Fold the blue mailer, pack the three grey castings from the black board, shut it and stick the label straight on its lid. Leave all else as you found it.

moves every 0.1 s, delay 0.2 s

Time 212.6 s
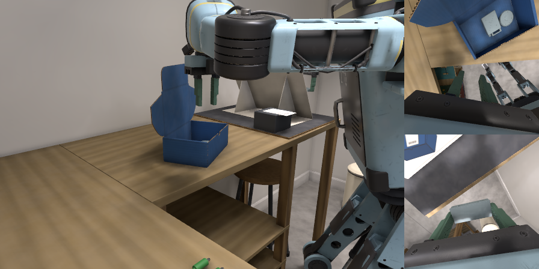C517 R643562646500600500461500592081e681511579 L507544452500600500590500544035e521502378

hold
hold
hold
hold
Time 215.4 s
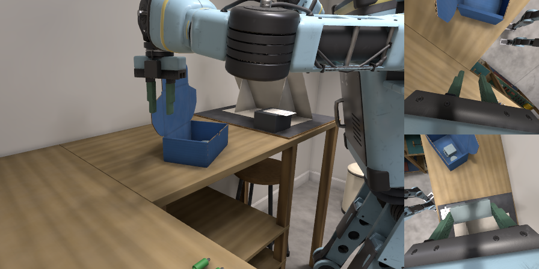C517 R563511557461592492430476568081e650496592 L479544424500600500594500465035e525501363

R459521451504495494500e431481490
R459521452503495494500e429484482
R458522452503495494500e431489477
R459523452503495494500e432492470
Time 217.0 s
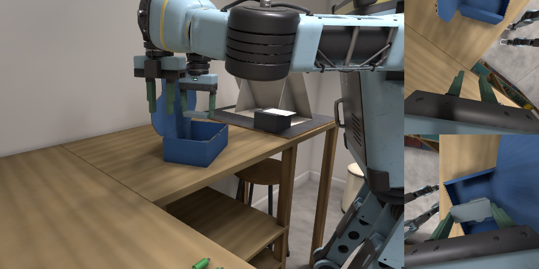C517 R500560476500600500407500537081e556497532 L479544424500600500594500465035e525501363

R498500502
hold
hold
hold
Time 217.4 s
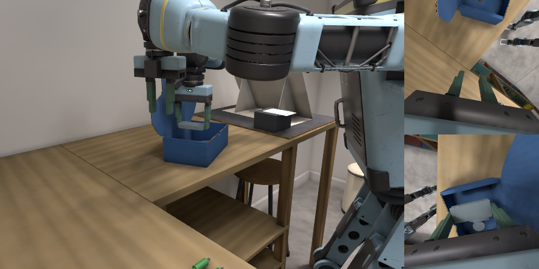C517 R497565473500600500406500535081e554502524 L479544425500600500594500465035e525501363

hold
R499500501 L500500499
hold
hold
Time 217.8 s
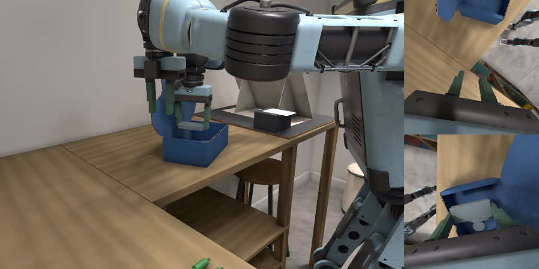C517 R497566473500600500406500535081e554502524 L479544424500600500594500465035e525501363

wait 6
R501500500
hold
hold
hold
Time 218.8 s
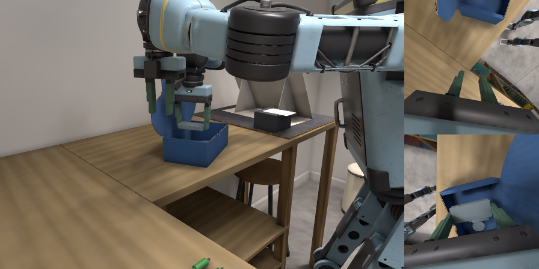C517 R497566473500600500406500535081e554502524 L479544424500600500594500465035e525501363

R500515500
R501530500
R501537500e500517497
R499535500e500515495
R500532500e501517494
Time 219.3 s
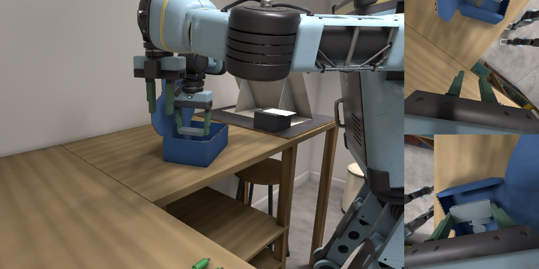C517 R498572473500600500406500535081e554506524 L479544424500600500594500465035e525501363

R500529500e502516495
R500522500
R501516500
R499506500
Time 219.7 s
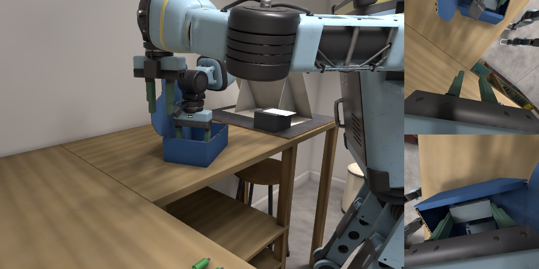C517 R497586473500600500406500535081e555512521 L479544424500600500594500465035e525501363

R500502500
hold
hold
hold
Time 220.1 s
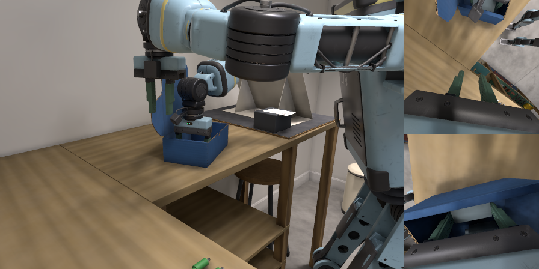C517 R497591473500600500406500535081e555515520 L479544424500600500594500465035e525501363

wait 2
R500500500500500500511 L500500500500501500510
hold
L500500500500500500500
hold
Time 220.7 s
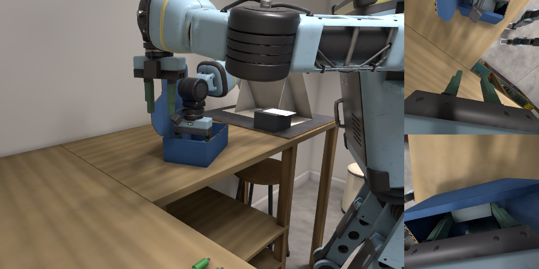C517 R498591473500600500406500535092e555515520 L479544424500600500594500465045e525501363

R500494500 L499497504
R500484500 L497491511500500501500
R500471501 L496486516501500502500
R500460500 L496486517501500503500
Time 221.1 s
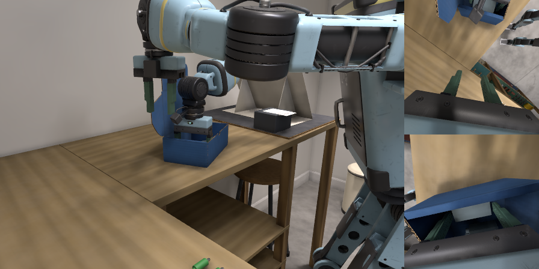C517 R498589473500600500406500535092e555515521 L479543425500600500594500465045e524501364

R503453506e500472515 L496487516
R509449515500500501500e504468527 L495486516501500502500
R515451526501500502500e510469538 L495487517501500502500
R519454534500500504500e515471545 L495489519501500503500
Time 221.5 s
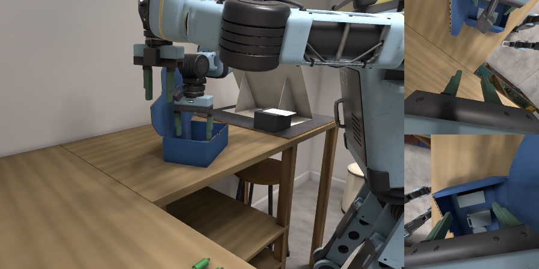C517 R498571475499600500406500535092e555506525 L477537432497600501594503465045e523498370

R521460540500500504500e520475548 L495492520501500503500
R522462542501500504500e524477547 L495492520501500503500
R523464543501501503500e527480544 L494492519
R523465545501501503500e530482542 L494492519501500502500
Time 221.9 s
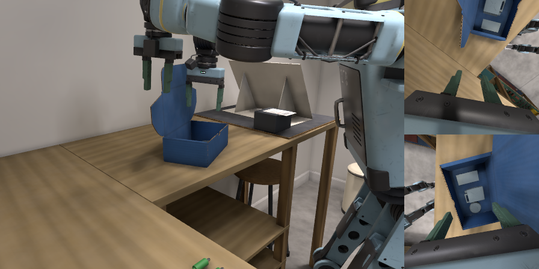C517 R507551490493600501407493535092e561493544 L475532441493600503593508465045e522495377

R517465547501500502500e530484537 L495495519501500503500
R509466550502500501500e528487530 L496504517501500503500
R495472550502500501500e520490519 L495511515501500502500
R477480547502500501500 L494511515501501502500
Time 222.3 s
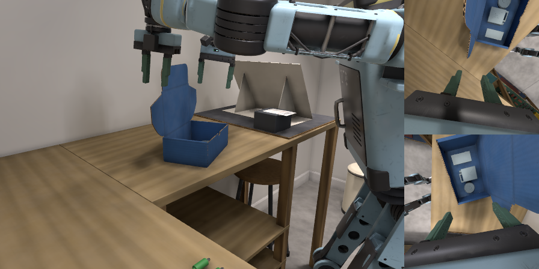C517 R515536510488599502407488535092e574485562 L472530449490599504593511465045e521493385

R465498540502500501500 L494512515500501502500
R462518531 L494512515501500502500
R470523520501500502500 L496509512501500502500
R485513508 L498504506
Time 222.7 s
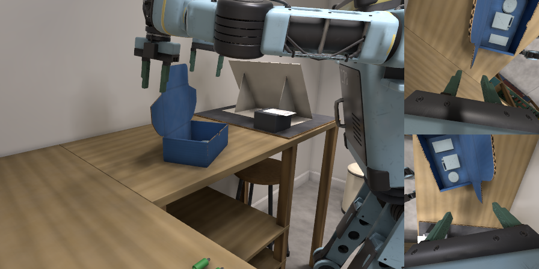C517 R504531528487599505407486535092e578483566 L470535456487599505592514464045e521495391

hold
hold
hold
hold
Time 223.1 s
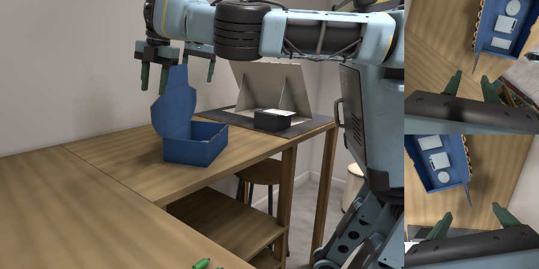C517 R499535532485599505408484535092e575486564 L470537458485599505592516464045e521496393

L500500500
R500501500
R500501500
hold
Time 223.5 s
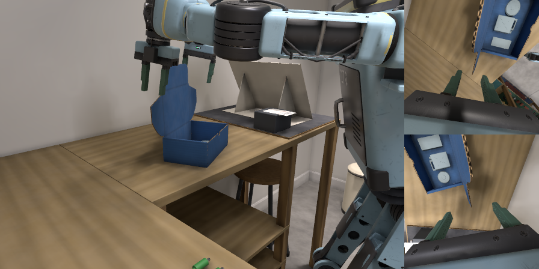C517 R499536532485599505408484535092e575487564 L470537458485599505592516464045e521496393

hold
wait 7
R500511500499500495460 L502511499498500495500
R500522499497500491460 L504522497497499491500
R499527499496500490462e489511490 L502529498496499490500
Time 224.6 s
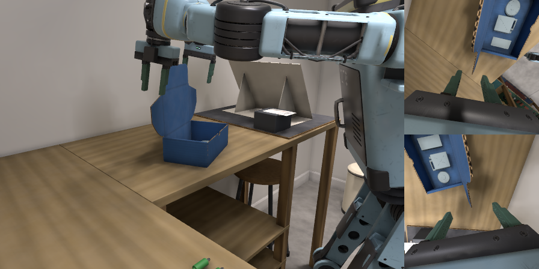C517 R499536532485599505408484535092e575487564 L470537458485599506592516464045e521496393

R500523500497500492500 L500526499497500492500
R501513500498500495500 L501516500498501495500
L501505500
hold
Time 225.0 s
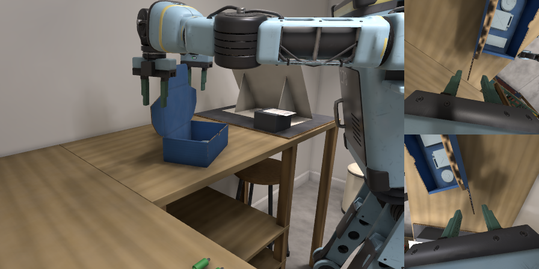C517 R499546532498600501407498536044e571491561 L471548457499600501594501465045e522501399

hold
hold
hold
hold
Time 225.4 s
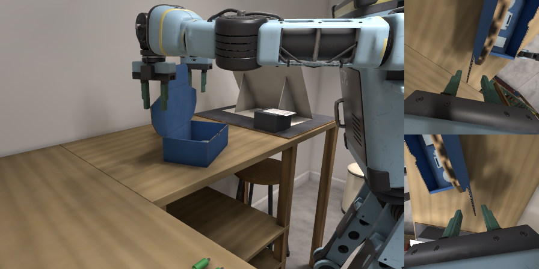C517 R499547531500600500406500535044e571492560 L471549457500600500593500464045e522501400

hold
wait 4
R500503500500500500465 L500507500500500500465
R500506500 L500515500
L500519500
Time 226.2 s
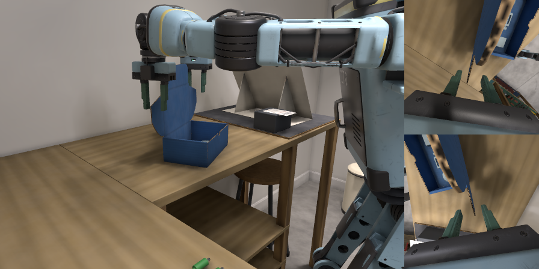C517 R499547532500600500406500535044e571492560 L471549457500600500593500464045e522501400

L499516500e500505499
L500510500
L500503500
hold
